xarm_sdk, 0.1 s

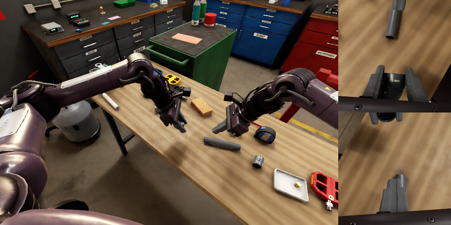R 522 -22 924, -7 51 -86, 99 13 0, 0. L 500 103 924, 8 -51 -86, -99 -16 0, 32. Base. Head 20 47. Camera 132 29 1402, 64 23 -73, 34 -94 0
right.set_servo_cartesian([521.6, -22.3, 924.2, -179.7, -30.8, 97.5])
right.set_gripper_position(0)
left.set_servo_cartesian([500.0, 103.1, 924.1, 179.7, -31.2, -80.5])
left.set_gripper_position(246)
base.move(0.0, 0.0, 0.0)
head.move(20.0, 46.9)

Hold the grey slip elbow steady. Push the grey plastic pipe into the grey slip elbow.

right.set_servo_cartesian([526.2, -55.7, 914.5, -180.2, -30.9, 95.2])
right.set_gripper_position(309)
left.set_servo_cartesian([499.8, 102.3, 924.3, 179.7, -31.2, -80.5])
left.set_gripper_position(8)
base.move(0.1, 0.0, 0.0)
